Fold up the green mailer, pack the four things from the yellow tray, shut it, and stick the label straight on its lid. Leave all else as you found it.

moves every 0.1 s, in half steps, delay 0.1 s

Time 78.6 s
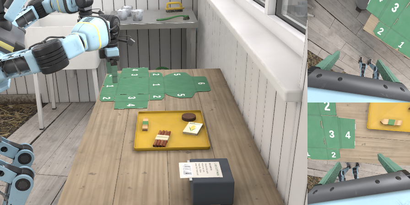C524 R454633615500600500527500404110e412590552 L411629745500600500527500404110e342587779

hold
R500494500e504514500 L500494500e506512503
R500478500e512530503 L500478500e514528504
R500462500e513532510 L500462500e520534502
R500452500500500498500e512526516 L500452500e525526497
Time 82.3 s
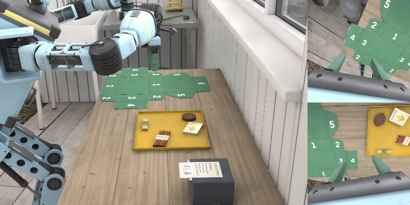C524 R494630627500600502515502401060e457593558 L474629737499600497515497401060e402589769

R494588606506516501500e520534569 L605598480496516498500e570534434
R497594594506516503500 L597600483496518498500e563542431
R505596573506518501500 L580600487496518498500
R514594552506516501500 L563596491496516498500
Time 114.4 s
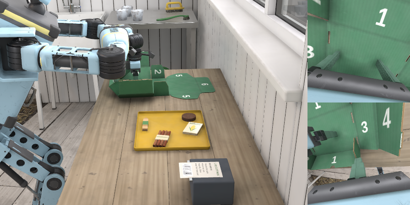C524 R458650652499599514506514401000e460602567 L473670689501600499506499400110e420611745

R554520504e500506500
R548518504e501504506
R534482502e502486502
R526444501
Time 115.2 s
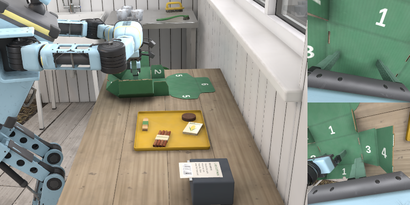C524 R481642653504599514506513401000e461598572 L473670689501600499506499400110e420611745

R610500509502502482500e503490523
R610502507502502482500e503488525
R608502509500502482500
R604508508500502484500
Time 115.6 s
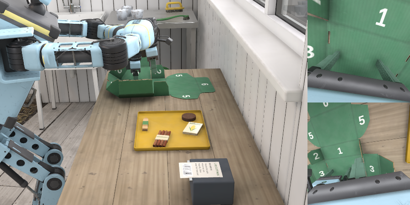C524 R503642654516598515506514401000e462597578 L473670689501600499506499400110e420612746

R588526508
R568550506
R540568505
R516574502
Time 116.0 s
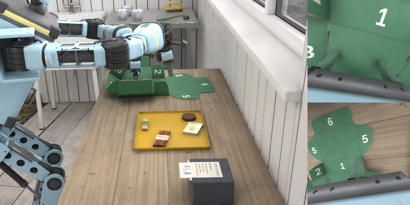C524 R517650655519597514506513401000e462601585 L473670689501600499506499400110e420612746

R504572500e496528496
R502562500
R502536500
R502516502
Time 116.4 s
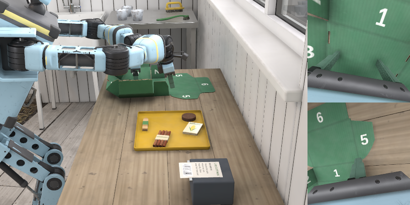C524 R517662655520597514506513401000e461606585 L473670689501600499506499400110e420611745

hold
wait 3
R506504501
R506506501
hold
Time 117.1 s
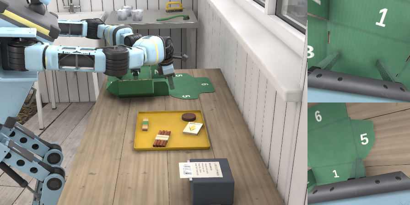C524 R517662655520597514506513401000e461606585 L473670689501600499506499400110e420611745

hold
hold
R493502495
R483500490
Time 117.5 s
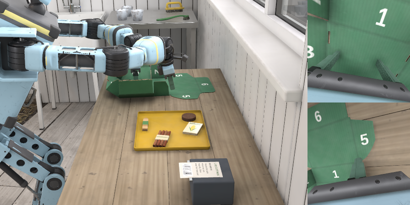C524 R516662655520597514506513401000e461606584 L473670689501600499506499400110e420611745

R483492492500502498500
R484482498
R480474502500500498500
R476470501500500496500
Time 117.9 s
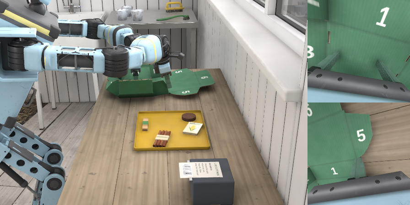C524 R513658653523596515505514401000e461605579 L473670689501600499506499400110e420611746

R466470500500500496500
R458474499500500498500
R450480498500500498500e499482476
R446486500498500498500
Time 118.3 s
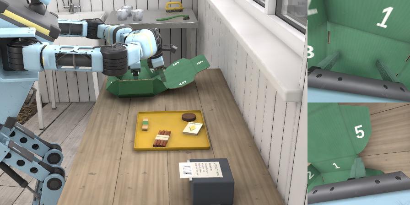C524 R505650653528595515505514401000e461601574 L473670689501600499506499400110e420611746

R444496499498500498500
R446504500500500498500
R447512502500500498500
R451522504498500498500
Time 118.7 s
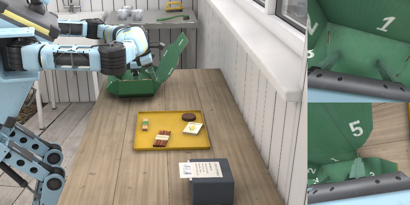C524 R494649653532593516506514401000e460600569 L473670689501600499506499400110e420611745

R459528503498500498500
R468534502
R476534501500500500500
R484532500 L498532502502500502460
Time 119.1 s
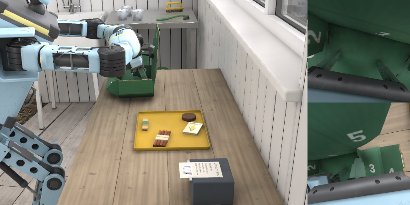C524 R485652653535593516506515401000e460602569 L473670689501600499506499400110e420611745

Re500502500 L498504502502500502460
R502522498 L498468502502500502460
L502426502502500500460
L502400502500500500460
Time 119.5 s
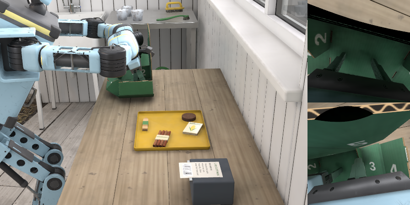C524 R485652653534593516506515401000e460602568 L473663689500600500506500400063e420608746

L493398509498500502460e499446512
L480406520496500502460e487450529
L457438541494500499466e463472560
L436474563490500499500
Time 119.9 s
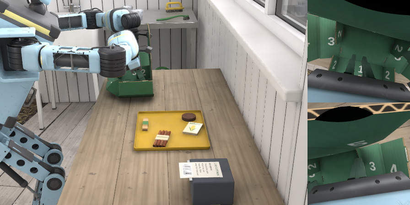C524 R485652653534593516506515401000e460602568 L468644694501600497506497400005e417599753

L431492570488500501500
L434498565490500503500
L448510550490500501500
L462522536490500501500
